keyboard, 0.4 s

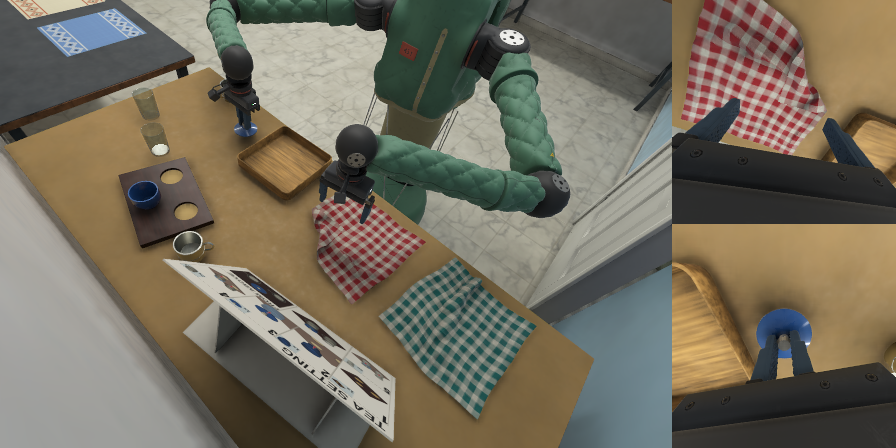R -209 758 911, 0 100 0, -76 0 65, 17. L 102 685 536, 0 100 0, -86 0 51, 110. Base. Camera 1618, 10 81 57, 99 -12 0

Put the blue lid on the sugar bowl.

R> a53 r22 s75 x6 L> f1 s1
